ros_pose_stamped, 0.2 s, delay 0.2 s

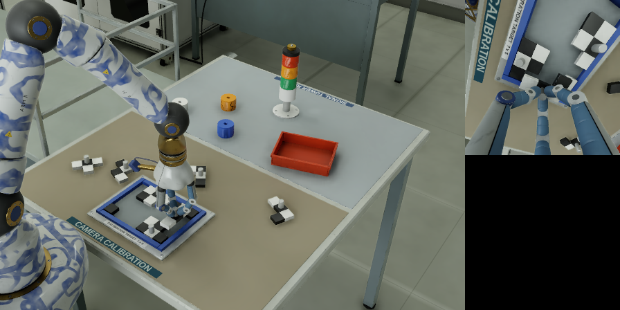R 434 -65 63, 0 2 -100, 100 9 1, 7, tips 0 -11 146, 10 6 146, -10 6 146. Base. Camera -196 -884 985, 57 57 -60, 72 -70 2
pose: {position: {x: 0.4340, y: -0.0654, z: 0.0634}, orientation: {x: -0.673, y: -0.739, z: -0.008, w: 0.004}}
gripper: {position: 0.0069}
thumb: {thumb_x: 0.0000, thumb_y: -0.0114, thumb_z: 0.1455}
index: {index_x: 0.0099, index_y: 0.0059, index_z: 0.1462}
middle: {middle_x: -0.0097, middle_y: 0.0063, middle_z: 0.1459}
base: {forward: 0.0000, left: 0.0000, turn_left: 0.000}

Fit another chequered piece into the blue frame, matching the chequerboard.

pose: {position: {x: 0.4330, y: -0.0672, z: 0.0519}, orientation: {x: -0.674, y: -0.738, z: -0.005, w: 0.004}}
gripper: {position: 0.0171}
thumb: {thumb_x: 0.0000, thumb_y: 0.0100, thumb_z: 0.1317}
index: {index_x: -0.0180, index_y: -0.0106, index_z: 0.1242}
middle: {middle_x: 0.0169, middle_y: -0.0099, middle_z: 0.1252}
base: {forward: 0.0000, left: -0.0001, turn_left: 0.000}
